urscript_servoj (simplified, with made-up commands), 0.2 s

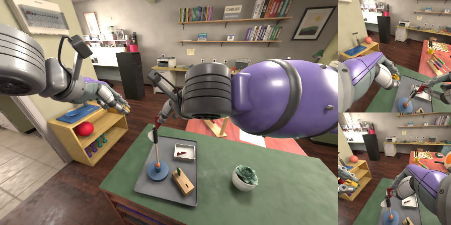R joints 125 28 -82 124 53 -80 122, 483 75 1098, 15 55 -82, 98 -19 5, 0, tips 15 40 124, 24 51 126, 6 52 125, -10 43 56. L joints -10 108 61 137 -106 67 -68, 466 187 1136, 28 -50 -82, -86 -51 2, 10, tips 15 -32 124, 24 -57 126, 6 -58 125, -11 -43 56. Torso joints 409. Base. Camera 183 11 1311, 84 11 -53, 13 -99 0
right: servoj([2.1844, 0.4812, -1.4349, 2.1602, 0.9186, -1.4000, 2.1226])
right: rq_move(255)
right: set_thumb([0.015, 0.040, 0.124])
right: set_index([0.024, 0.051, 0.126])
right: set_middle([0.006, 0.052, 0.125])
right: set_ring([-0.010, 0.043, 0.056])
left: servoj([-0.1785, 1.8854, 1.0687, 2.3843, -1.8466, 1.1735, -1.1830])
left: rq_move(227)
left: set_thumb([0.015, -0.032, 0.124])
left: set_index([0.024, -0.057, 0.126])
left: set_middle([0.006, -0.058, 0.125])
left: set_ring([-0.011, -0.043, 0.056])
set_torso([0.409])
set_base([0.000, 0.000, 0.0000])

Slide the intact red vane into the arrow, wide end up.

right: servoj([2.2062, 0.4771, -1.4542, 2.1651, 0.9249, -1.3981, 2.1361])
right: set_thumb([0.017, 0.050, 0.120])
right: set_index([0.023, 0.045, 0.124])
right: set_middle([0.006, 0.046, 0.122])
left: servoj([-0.1748, 1.8858, 1.0714, 2.3832, -1.8420, 1.1758, -1.1848])
left: rq_move(255)
left: set_thumb([0.016, -0.044, 0.121])
left: set_index([0.022, -0.049, 0.123])
left: set_middle([0.006, -0.055, 0.124])
set_torso([0.407])
